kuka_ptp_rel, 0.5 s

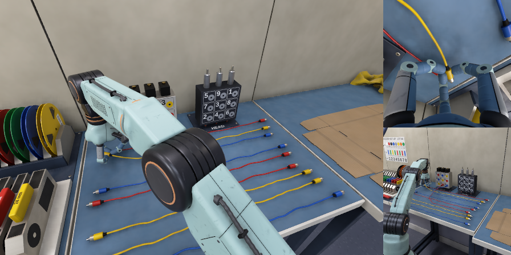R joints -28 44 39 -3 85 -79, 577 309 23, 1 6 -100, -29 95 5, 8, tips 0 -12 130, 8 12 132, -10 -4 129. Torso joints 107. Base. Head -18 38. Camera 77 184 488, 75 -24 -62, -31 -95 0

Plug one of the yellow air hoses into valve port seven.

PTP_REL {A1 2.30, A2 -17.58, A3 27.82, A4 -0.07, A5 -19.87, A6 27.22}
GRIP(0.0)
SET_thumb({thumb_x 0.0, thumb_y -1.8, thumb_z 1.6})
SET_index({index_x 2.3, index_y 3.2, index_z 2.5})
SET_middle({middle_x -4.3, middle_y 1.4, middle_z 2.8})
